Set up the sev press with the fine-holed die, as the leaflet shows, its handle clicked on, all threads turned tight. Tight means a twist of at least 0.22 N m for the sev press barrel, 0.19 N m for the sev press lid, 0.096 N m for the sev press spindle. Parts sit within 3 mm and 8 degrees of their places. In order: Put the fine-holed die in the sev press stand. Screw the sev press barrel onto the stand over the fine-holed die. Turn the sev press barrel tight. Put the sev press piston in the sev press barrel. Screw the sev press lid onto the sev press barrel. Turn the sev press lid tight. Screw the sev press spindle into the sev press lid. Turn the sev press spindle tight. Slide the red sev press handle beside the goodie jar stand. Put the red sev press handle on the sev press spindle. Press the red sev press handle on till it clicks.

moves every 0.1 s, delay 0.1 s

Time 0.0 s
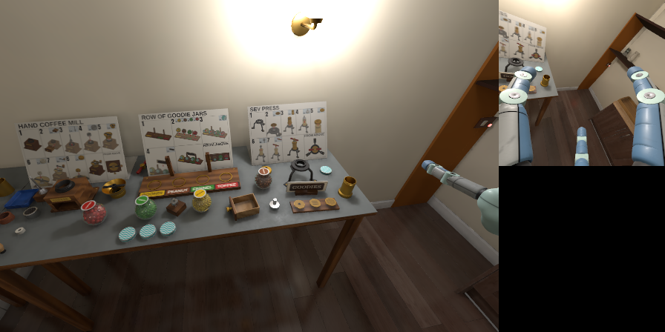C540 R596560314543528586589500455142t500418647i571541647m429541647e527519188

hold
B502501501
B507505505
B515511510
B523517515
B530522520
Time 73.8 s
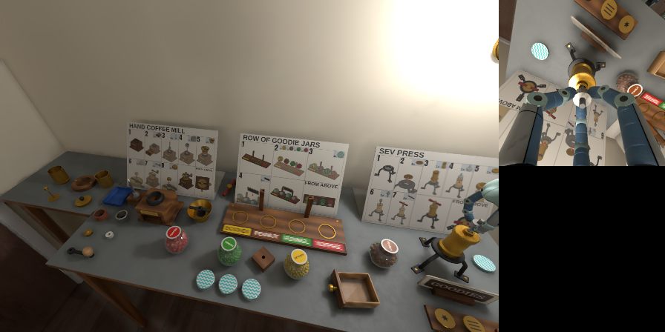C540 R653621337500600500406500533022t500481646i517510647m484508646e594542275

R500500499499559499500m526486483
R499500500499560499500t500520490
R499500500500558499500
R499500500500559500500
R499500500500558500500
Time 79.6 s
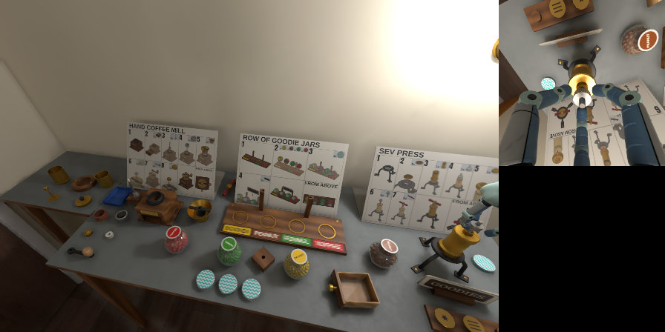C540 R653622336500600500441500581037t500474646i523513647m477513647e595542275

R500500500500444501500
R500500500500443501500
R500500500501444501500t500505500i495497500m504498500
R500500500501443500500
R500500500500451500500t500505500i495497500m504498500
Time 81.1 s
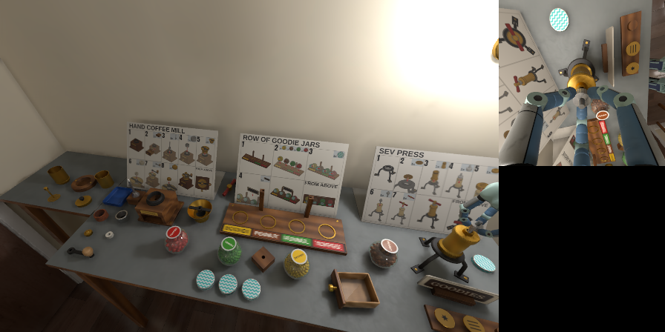C540 R653622336500600500413500451021t500482646i516509646m483510646e594542275

R500500500500557499500
R500500500500560499500
R500500501500559500500
R500500501500559500500
R501500501500559499500
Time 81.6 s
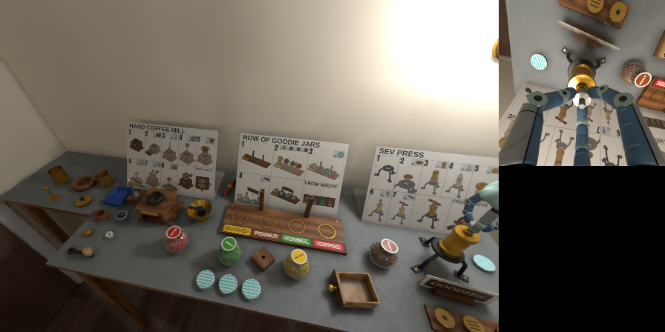C540 R653623337500600500416500554021t500482646i516509646m484510646e595542275

R501500501499558499500i474486483m524485484
R501500500500559500500
R501500500500559500500
R501500500500559499500
R501500500500560499500
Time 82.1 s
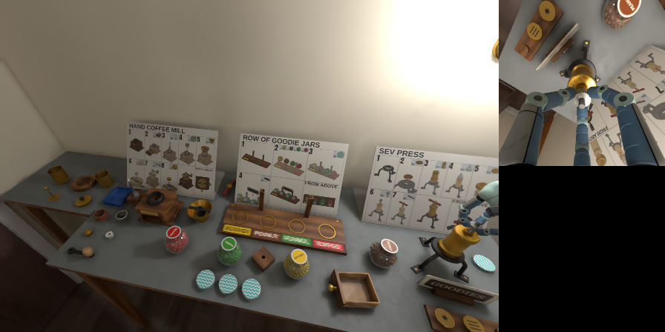C540 R653623337500600500511500599021t500482646i516508646m484510646e595543275

R501500500500560499500
R502500500500559499500
R501500499500560499500
R501500499500559500500i473488483m524485484
R501500499499558500500
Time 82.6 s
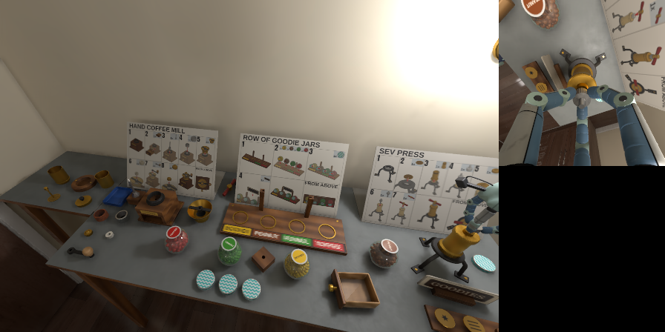C540 R653623337500600500595500532021t500482646i516509646m484510646e595542275

R501500499499558499500
R501500499500559499500
R501500498500560499500
R500500498499558500500
R500500499499558500500
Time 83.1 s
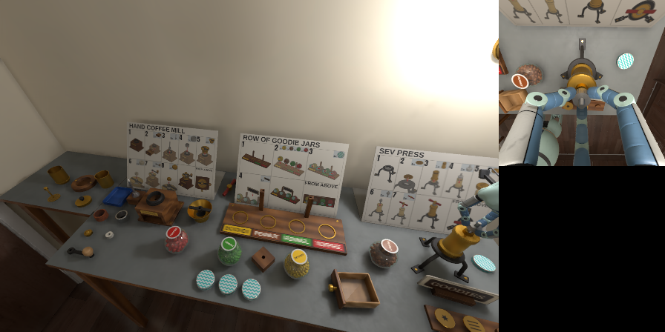C540 R653624337500600500570500428021t500481646i516509646m483510646e595543275

R500500499500559499500
R500500499500559499500
R500500499499558500500
R499500499499555500500
R499499499500535499500
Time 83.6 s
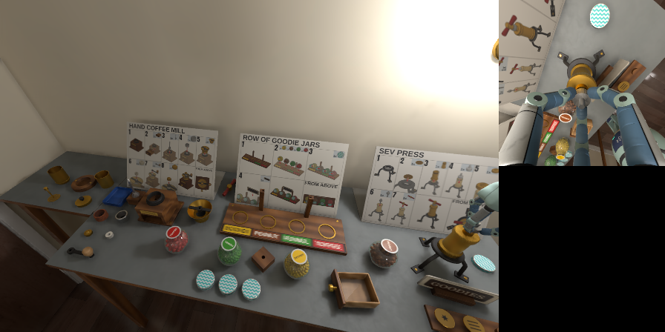C540 R653624336500600500467500406021t500482646i516509646m483510646e595543275

R499499500500512500500
hold
hold
Rt500515493i480490489m519488489
R500498500500499500500t500505498i493496497m507496497
R500498500500494500500t500499500i501500500m499500500
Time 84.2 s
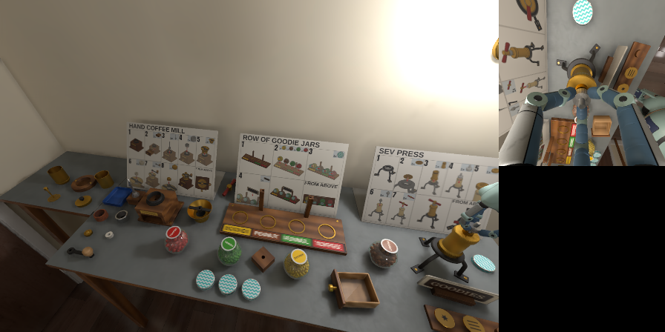C540 R653624336500600500448500415022t500482646i516509646m483510646e595543275

R500499500500486500500t500497500i503501500m498501500
R500500500500469500500t500495500i504502500m496502500
R500500500500452500500t500494500i506503500m496503500
R500500500500445501500t500496500
R500500500500443501500i503502500
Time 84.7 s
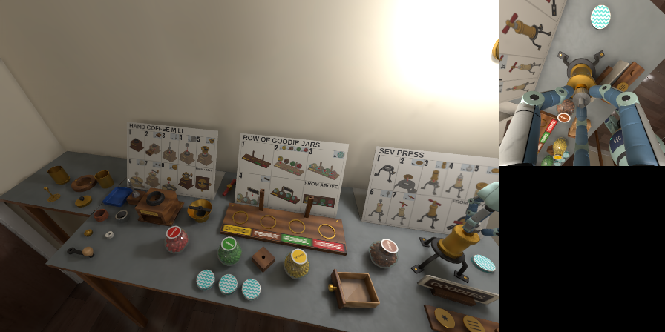C540 R653624337500600500491500400032t500476646i520512647m479512647e595543275

R500501500500444501500
R500500500500444501500
R500500500501444501500
R500500499501444501500
R500500499500444500500
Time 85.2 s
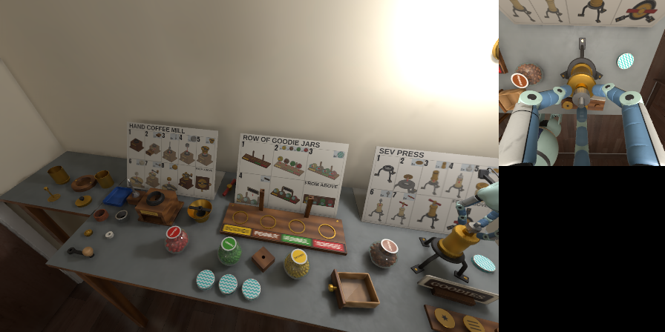C540 R653624337500600500584500445037t500474646i523513647m477513647e595543275

R500500500500444500500
R500500501500443501500
R500500500500444501500
R500500500500444501500
R500500500500444501500
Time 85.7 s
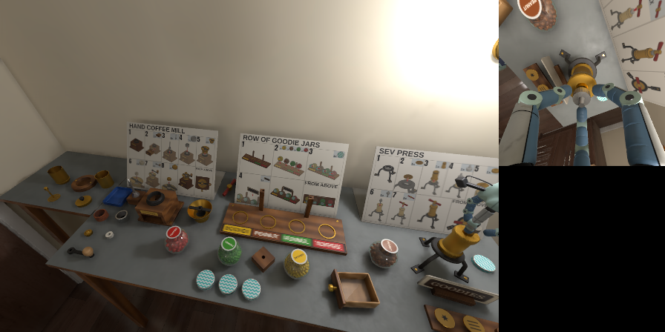C540 R653624336500600500588500547037t500474646i523513647m477513647e595543275

R500500500500444500500
R500500500501444500500
R500500500500444501500
R500500500500444501500
R500500500500444501500
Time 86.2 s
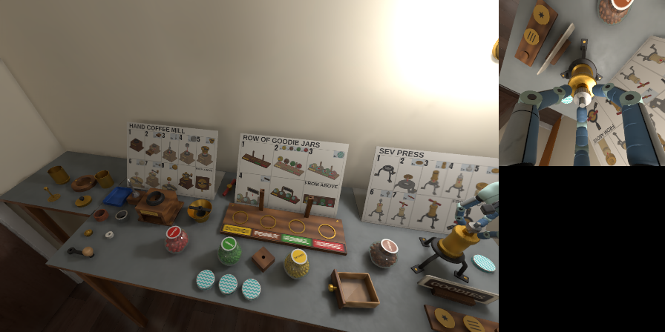C540 R653624336500600500500500600037t500474646i523513647m477513647e595543275

R500500500500443500500
R500500500500444500500
R500500500500443501500
R500500500500443501500
R500500500500443501500t500504500i496497500m505497500
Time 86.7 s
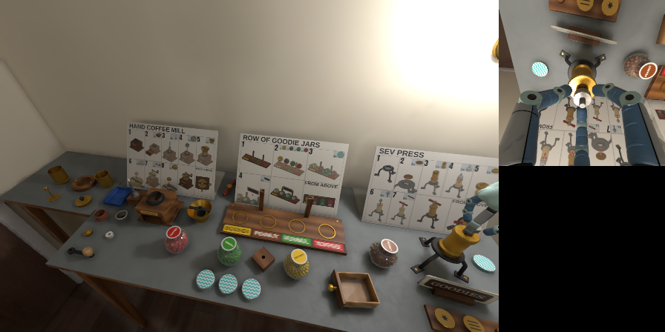C540 R653624336500600500412500548037t500474646i523513647m477513647e595543275

R500500500501444500500
R500500500501446500500t500504500i496497500
R500500500500459500500t500504501i495498500m505497500
R500500500500474500500t500504501i495498500m501500500
R500500500500487500500t500505500i495498500
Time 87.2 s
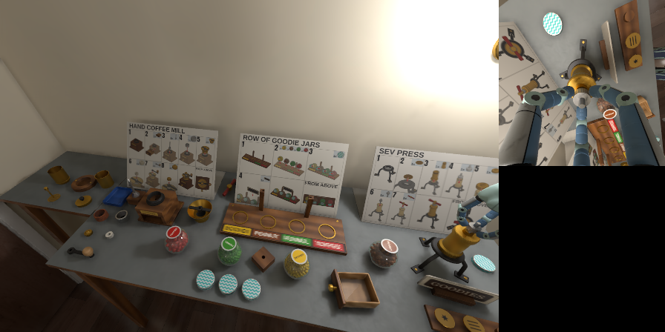C540 R653624337500600500411500454027t500479646i519510647m481510647e595543275

R500500500500496500500t500504498i495496497m507497497
Rt500511494i486490492m518491491
Rt500515492i482488488m523488487
Rm521489489
hold
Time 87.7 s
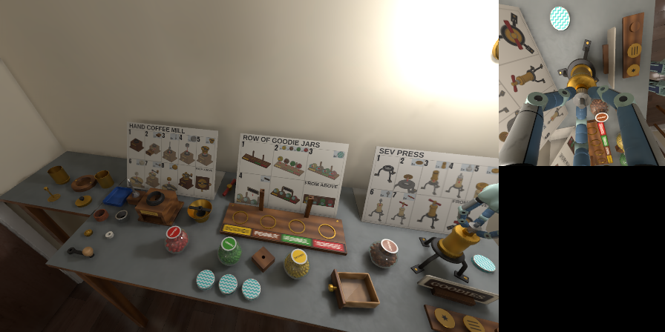C540 R653624336500600500417500444022t500481646i516510646m483509646e595543275

R500499500500513500500
R500500500500537500500
R500500500500553500500
R500500500500559499500t500515492i480489488m520488488
R500500500499560499500t500517491i477488486m522486486
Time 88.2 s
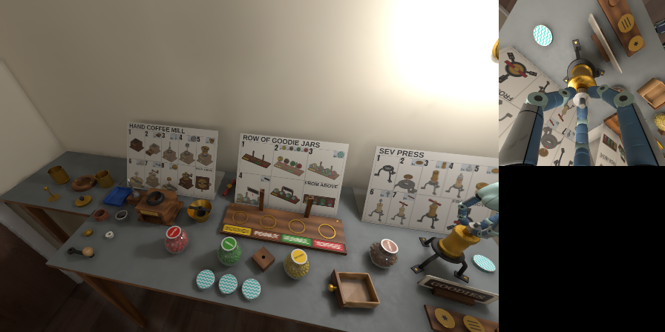C540 R653624337500600500400500500022t500481646i517509646m484510646e595543275

R500500500500559500500t500519490i474487484m524484484
R501500500500559500500t500520489i473487483m525484483
R501500500500559499500
R500500500499560499500
R500500500500559499500
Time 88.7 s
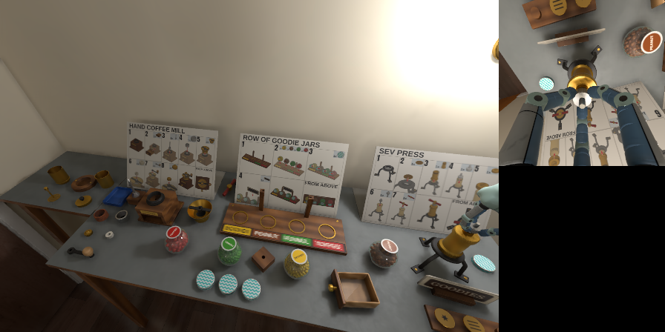C540 R653625336500600500457500590021t500482646i517509646m484510646e595543275

R501500500500558499500
R501500500500559500500
R501500500500560500500
R501500500500560499500
R501500500499558499500
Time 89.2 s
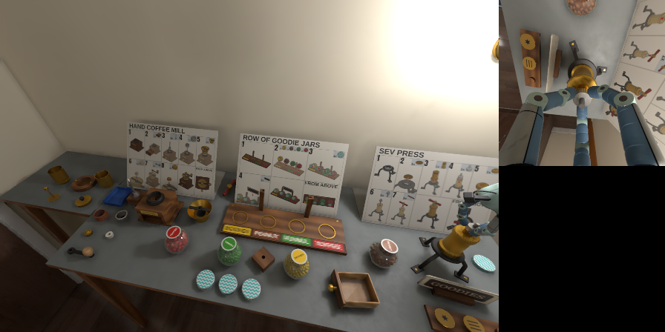C540 R653625336500600500563500577021t500481646i517509646m484510646e595543275

R501500500499558500500
R501500499500559499500
R501500499500559499500
R501500499500559499500
R501500499500560499500i473488483m524484484
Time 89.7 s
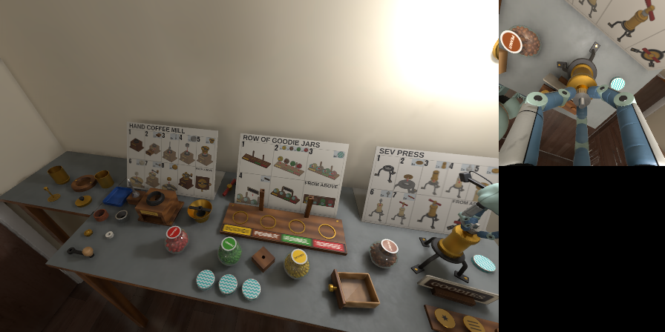C540 R653626336500600500597500477021t500481646i517508646m484509646e595543275

R500500499500559500500
R500500499500558500500
R501500499499558500500
R500500499499559499500
R500500499499559499500
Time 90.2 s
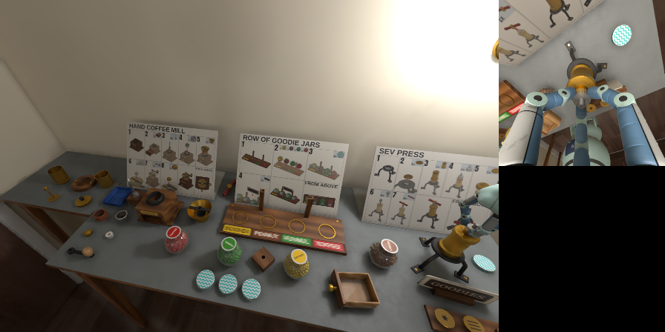C540 R653626336500600500521500402021t500481646i516509646m483508646e595543275

R500500499500558499500
R500499500500545500500
R500499500500522500500
hold
Rm526485483
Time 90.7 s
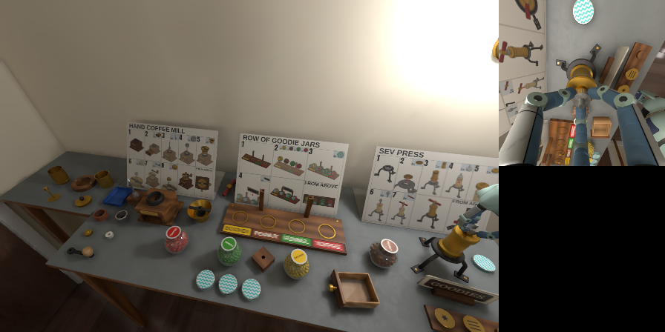C540 R653626337500600500449500414021t500481646i515510646m482508646e595543275

R500499500500500500500
Rt500511495i486493493m514492493
R500498500t500499500i499500500m500499500
R500498500500497500500t500498500i502501500m498501500
R500499500500492500500t500496500i503502500m497502500
R500500500500478500500t500495499i505503499m496503499
R500501500500458500500t500495500i505503500m496504499
R500501500500446500500i504502500m498503500
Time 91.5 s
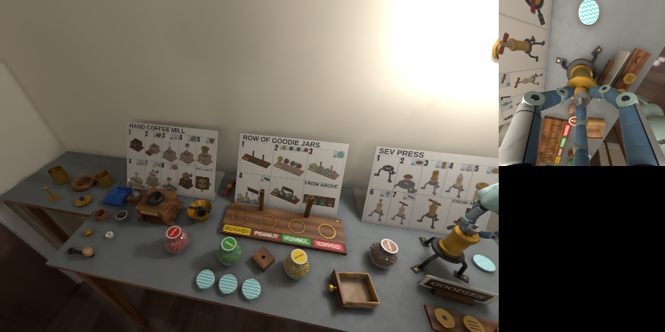C540 R653626337500600500464500407030t500477646i519512646m479510647e595543276

R500500500500442501500
R500500499500443501500i501500500
R500500500500442501500
R500499500501442501500
R500500500501441501500
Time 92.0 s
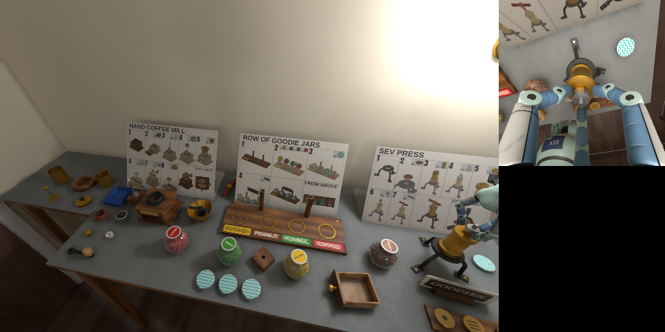C540 R653626336500600499564499423037t500474646i523514646m477513647e595543276

R500500500500441500500
R500500500500442500500
R500500500500442501500t500504500i496498500m504497500
R500500500500443501500
R500500500500451501500t500504500i496498500m505497500
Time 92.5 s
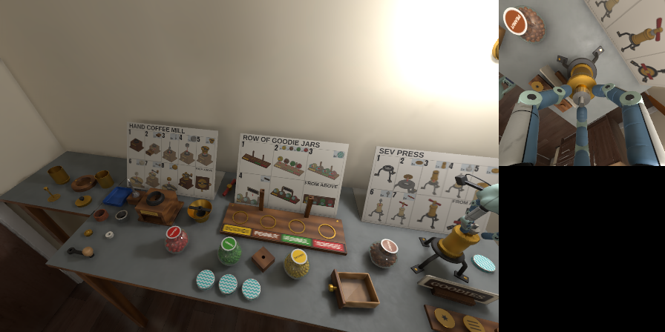C540 R653626336500600500597500524036t500474646i522513646m477513647e595543275

R500500500500466500500t500504500i496497500m505498500
R500500500500480500500t500504500i496497500m505498500
Rt500502500i501500500m505497500
Rt500503499i496497498m505497498
Rt500511495i485490492m515491491
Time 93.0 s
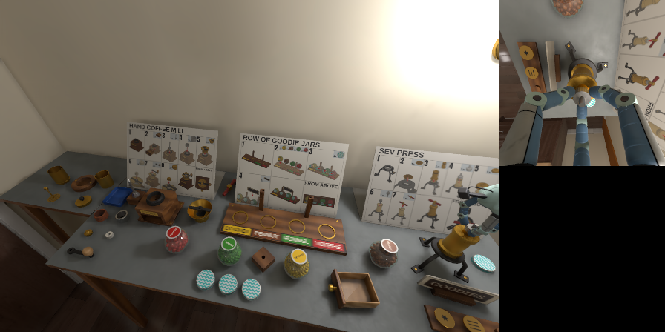C540 R653626336500600500569500572025t500479647i518511647m483510647e595543276

Rt500515493i480487489m519489488
Ri481488489
hold
R499500500
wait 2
R499500500500521500500t500517491i479487487m522488486
R499501500500543500500t500519490i477485485m524487484
R499501500500551499500t500520490i475485484m525486483
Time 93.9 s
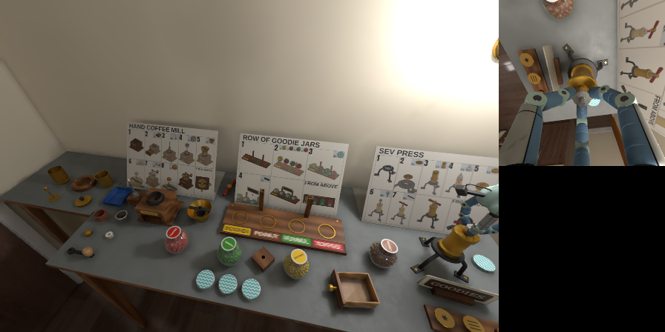C540 R653626336500600500583500556022t500481646i517510646m485509646e595543276

R500501500500551499500
R500501501500551500500
R500501501500550500500t500519490
R500501501500551499500
R500500501500550499500
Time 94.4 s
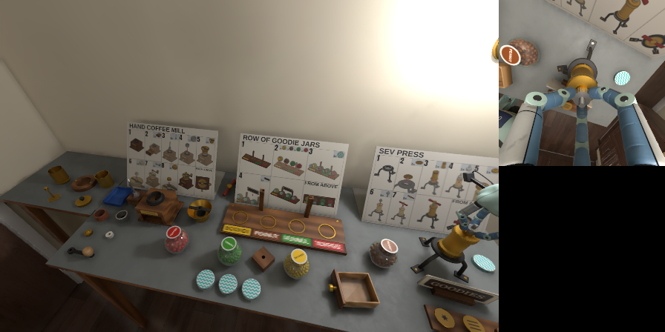C540 R653626337500600500593500463021t500481646i516510646m485509646e595543276

R501500501500552500500
R501501501500549500500
R501501501499540499500
R501500501499532499500m523484483
R502500501500528499500
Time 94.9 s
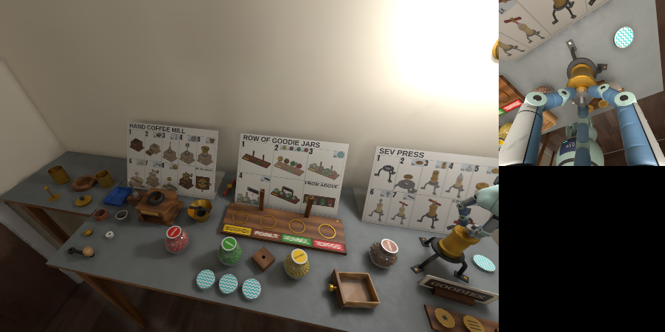C540 R653627337500600499532500405021t500481646i518508646m486511646e595543276

R502500500500525500500i472489483m521482484
R502500500500519500500i471491483m520479483
R502500500500513500500i470494483m519478484
R500500500500498500500i470495484m518476484
hold
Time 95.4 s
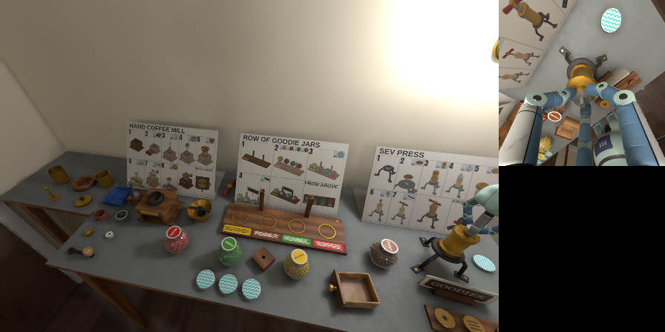C540 R653627337500600500500500400022t500481645i519504645m489514646e595543276

Ri469497484m517474483
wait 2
Rt501516492i474496487m516479486
R500499500t500506497i490498496m506492496
Rt500499500i501500500m499500500
R500500500t500497500i502502500m498501500
Rt500495500i504503500m496502500
Rt500492500i505507500m490502500
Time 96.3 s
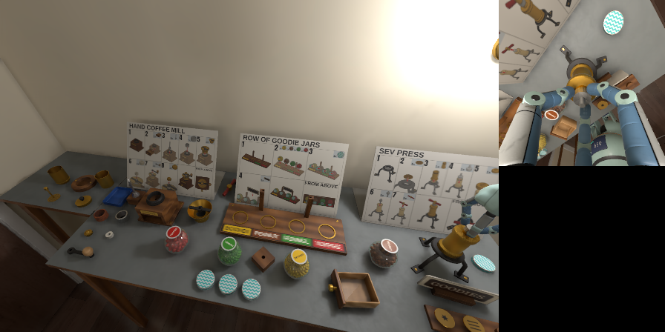C540 R653627337500600500505500400027t500478646i521506646m486515646e595543276

Ri504508500m489501500
Rt500497501i502506501m492499501
R500498500
R500489500m499499500
R499477500500499500500
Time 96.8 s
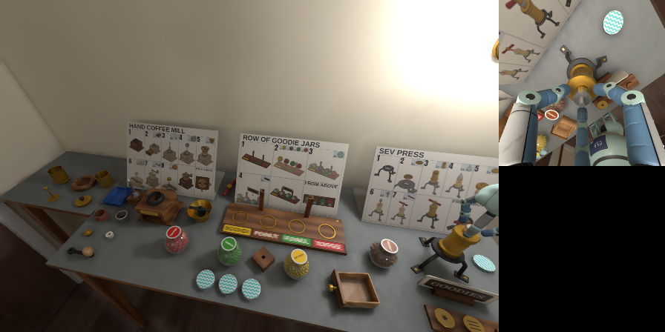C540 R653626336500600500505500400041t500472647i525514647m475515647e595543276

R489468501502491499500i499500500
R475463501504482497500t500505500i495498500m504497500
R460471502507475492500
R450482503510470488500t500505500i495498500
R448490507513466485500t500505500i495497500m504498500
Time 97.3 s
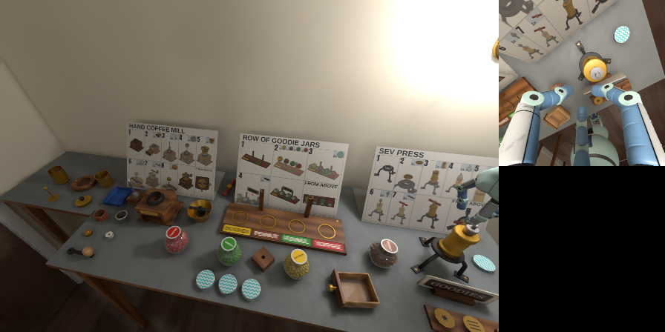C540 R640610338508599509535506406033t500476647i521512647m478512647e584531269

R452495512513465484500t500505500i495497500m504498500
R454499515512464482500t500505500i495497500m504498500
R454501515512463481500t500505500i495497500m504497500
R454501513509464481500t500505500i495497500m504497500
R452502513505463481500t500505500i495497500m504497500
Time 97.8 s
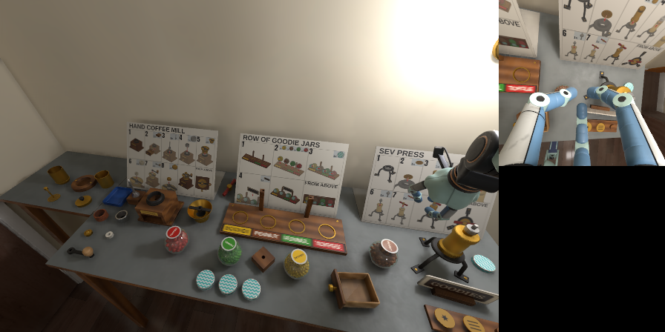C540 R614608345523588542587501451019t500484647i515508647m484509647e563517252

R451503513501462482500t500505500i495497500m505498500
R451503511497463484500t500504500i496498500m505498500
R449504510495463484500t500503500m505498500
R448504508495463484500t500503499i496498498m503498498
R448505505495463484500t500507496i491494494m508495495
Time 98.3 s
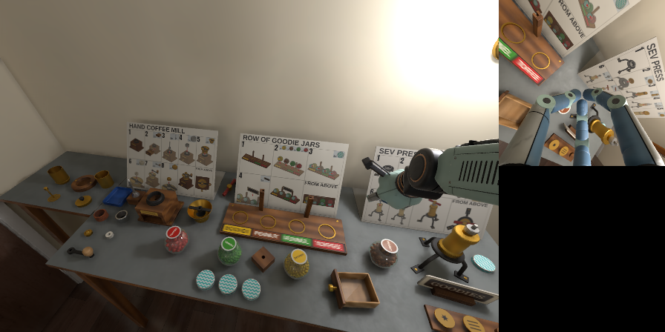C540 R586610351517582555593468519005t500490647i509505647m490506647e556514246

R448506503496464485500t500499500i500499500m501499500
R448506501497464486500t500499501i502501501
R448507499497464487500
R448507497498464489500
R448508494499464490500
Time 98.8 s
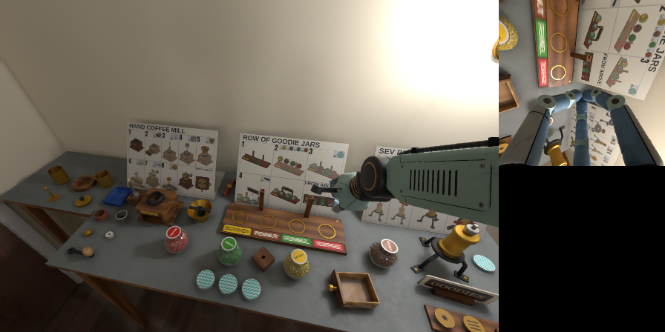C540 R557613351502582557547449572003t500491647i508505646m491505646e553513244

R447509491500465489500
R447510489502466488500
R445511488503466487500
R448512489503469487500
R452514494503474488500
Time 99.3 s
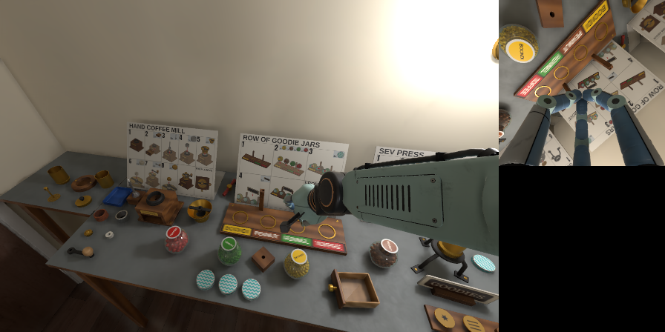C540 R528619346486582555481443580003t500491647i508505646m491505646e550513244

R457515500503479489500
R468514502502485491500
R479513501502490495500
R490508500501495498500
hold
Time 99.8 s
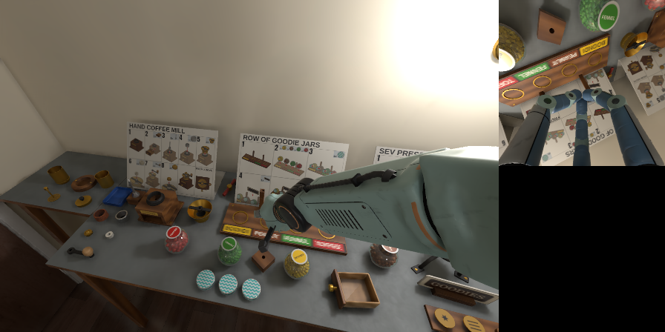C540 R510626345483583554449446567003t500491647i508505646m491505646e545516251

hold
hold
hold
hold
R501501500
hold
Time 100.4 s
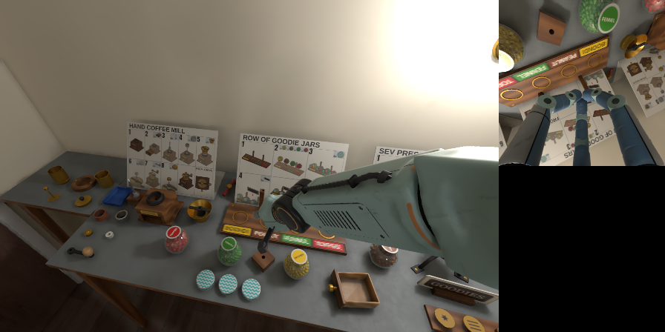C540 R510626345483583554448446567003t500491647i508505646m491505646e545516252

hold
hold
B501502500
B504506500
B508513500
B512519500
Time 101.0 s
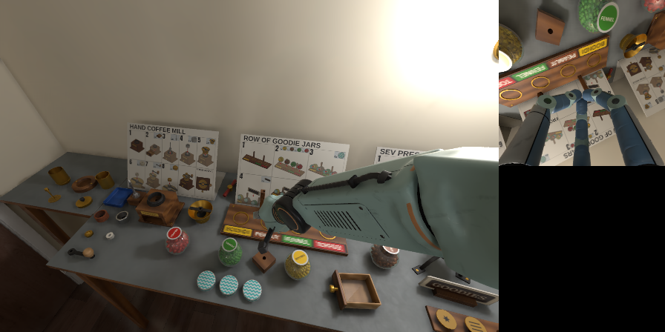C540 R510626345483583554449446567003t500491647i508505646m491505646e545516252

B516525500
B519529500
B521532500
B521533500
B521533500
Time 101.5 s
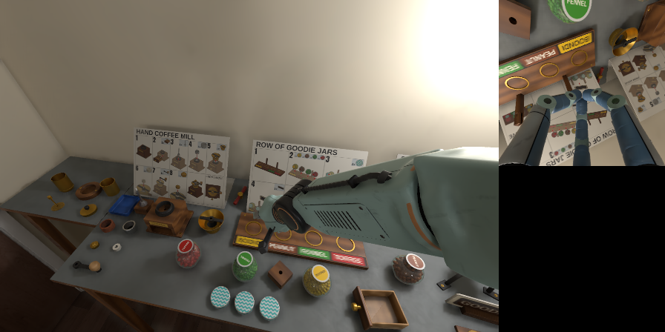C540 R510626345483583554449446567003t500491647i508505646m491505646e546516251

B521532500
B519529500
B516524500
B512519500
B508513499
